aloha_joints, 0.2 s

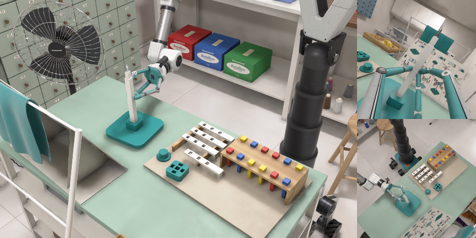R joints 65 70 -121 85 -95 -54 -92, 613 -354 151, 94 34 0, 34 -94 1, 12, tips 0 -17 198, 4 9 197, -4 9 196. Torso joints 517. Base. Camera 1234 598 907, -52 -60 -61, -74 67 -2
[1.140, 1.216, -2.109, 1.480, -1.658, -0.947, -1.609, 0.07, 0.000, -0.017, 0.198, 0.004, 0.009, 0.197, -0.004, 0.009, 0.196, 0.517, 0.000, 0.000, 0.000]

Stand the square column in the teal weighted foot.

[1.107, 1.186, -2.108, 1.438, -1.654, -0.976, -1.600, 0.34, 0.000, 0.026, 0.178, -0.034, -0.022, 0.169, 0.035, -0.022, 0.168, 0.517, 0.000, 0.000, 0.000]
